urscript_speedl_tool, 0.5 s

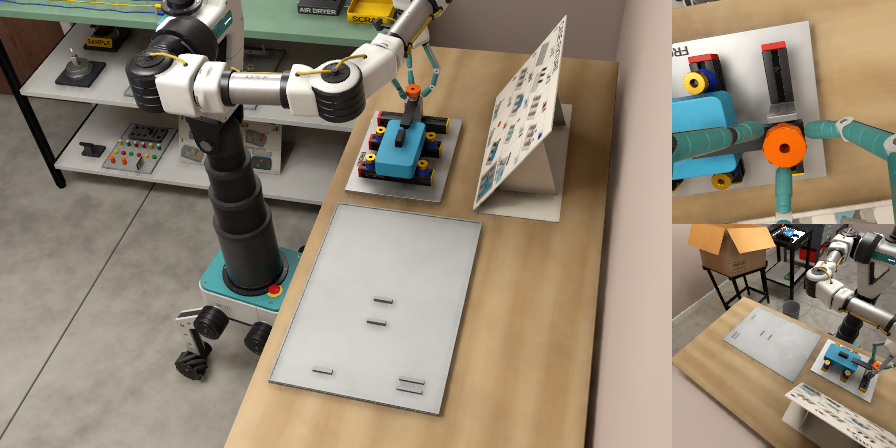R 71 1242 1613, 0 100 0, 82 0 58, 41, tips 0 -27 200, 23 14 200, -23 13 200. Base. Camera 1375, -7 72 69, 100 9 0

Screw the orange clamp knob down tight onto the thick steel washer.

speedl(in_tool([0.000, 0.001, 0.000, 0.00, 0.00, 1.22]), a=5)
rq_move(230)
set_thumb([0.000, 0.023, -0.010])
set_index([-0.033, -0.017, -0.013])
set_middle([0.031, -0.019, -0.014])
set_base([0.000, 0.000, 0.000])
